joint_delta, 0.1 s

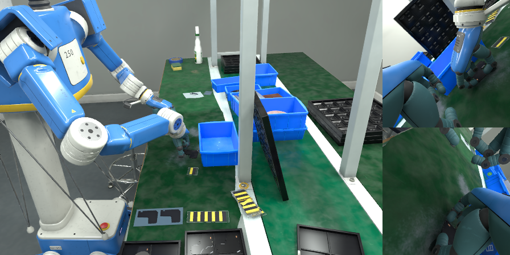R joints 36 39 -61 96 -119 44 151, 493 -30 692, 14 -2 -99, 18 98 1, 14, tips 17 27 106, 17 68 107, 6 44 65. L joints 14 38 -57 129 -12 -73 61, 433 56 767, 26 -5 -97, -94 21 -26, 18, tips 17 -24 107, 17 -70 107, 6 -44 74. Torso joints 571. Base. Camera 607 -1076 1345, -7 89 -46, 100 5 -5

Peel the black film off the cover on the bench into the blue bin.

R498502499503497503503486t501508497i502490497m500500499 L501500501500501500500499t500500500i500500500m500500501 B500500500
